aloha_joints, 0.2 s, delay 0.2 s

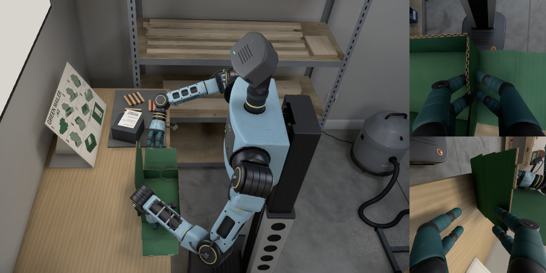R joints -4 54 -16 91 111 -65 -94, 394 -242 76, 12 81 -57, 7 56 82, 52, tips 19 -35 131, 19 34 131, -19 34 131, -19 -34 131. L joints 15 19 -40 96 43 -101 -45, 338 79 21, -28 -18 -94, -7 98 -17, 0, tips 19 2 130, 19 -12 131, -19 -9 130, -19 4 128. Torso joints 787. Base. Camera 270 917 1324, -6 -71 -70, -100 2 6
[0.257, 0.327, -0.692, 1.682, 0.749, -1.765, -0.783, 0.00, 0.019, 0.002, 0.130, 0.019, -0.012, 0.131, -0.019, -0.009, 0.130, -0.019, 0.004, 0.128, -0.078, 0.941, -0.284, 1.593, 1.930, -1.135, -1.641, 0.47, 0.019, -0.035, 0.131, 0.019, 0.034, 0.131, -0.019, 0.034, 0.131, -0.019, -0.034, 0.131, 0.787, 0.000, 0.000, 0.000]

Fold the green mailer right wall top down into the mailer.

[0.261, 0.318, -0.696, 1.647, 0.753, -1.762, -0.792, 0.00, 0.019, -0.009, 0.124, 0.019, 0.008, 0.121, -0.019, 0.011, 0.121, -0.019, -0.011, 0.121, 0.060, 0.841, -0.388, 1.622, 1.856, -1.206, -1.663, 0.60, 0.019, -0.040, 0.131, 0.019, 0.043, 0.131, -0.019, 0.040, 0.131, -0.019, -0.041, 0.131, 0.786, 0.000, 0.000, 0.000]
